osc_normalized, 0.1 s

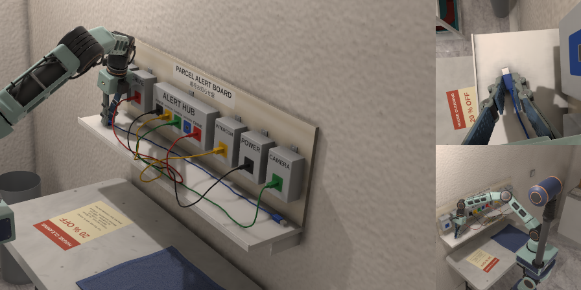R 592 331 24, 0 28 -96, 98 17 5, 15. Base. Camera -378 -1409 835, 58 70 -41, 79 -61 7

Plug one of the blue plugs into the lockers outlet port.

[-0.004, -0.026, 0.074, -0.001, 0.002, -0.013, 1.00, 0.000, 0.000, 0.000]
